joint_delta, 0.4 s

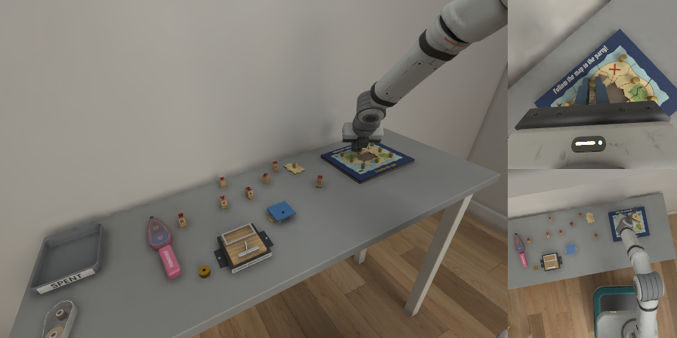R joints -7 45 95 -58 22 -95, 742 8 30, 49 -26 -83, -47 -88 0, 11. Torso joints 425. Camera 84 527 465, 83 -19 -53, -28 -96 -9

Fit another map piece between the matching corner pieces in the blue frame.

R500501500500500500513
